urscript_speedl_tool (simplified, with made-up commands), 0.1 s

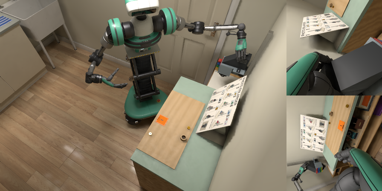R -191 961 866, 86 -16 48, 46 65 -60, 96, tips 15 -12 123, 21 106 124, 4 106 125, -13 107 122, -28 104 102. L 732 1044 1121, 41 88 -26, 51 1 86, 79, tips 15 -1 126, 20 -97 127, 4 -93 126, -13 -93 123, -27 -96 107. Base. Camera 2064, -3 81 59, 100 4 0

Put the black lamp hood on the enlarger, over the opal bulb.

right: speedl(in_tool([0.000, 0.000, 0.000, 0.00, 0.00, 0.00]), a=5)
right: rq_move(0)
right: set_thumb([0.000, 0.000, 0.000])
right: set_index([0.000, 0.000, 0.000])
right: set_middle([0.000, 0.000, 0.000])
right: set_ring([0.000, 0.000, 0.000])
right: set_little([0.000, 0.000, 0.000])
left: speedl(in_tool([-0.004, -0.001, -0.008, 0.00, 0.00, 0.00]), a=5)
left: rq_move(40)
left: set_thumb([0.009, 0.018, -0.001])
left: set_index([0.000, -0.014, -0.001])
left: set_middle([0.000, -0.022, -0.001])
left: set_ring([0.000, 0.000, 0.000])
left: set_little([-0.002, -0.032, -0.012])
set_base([0.000, 0.000, 0.00])
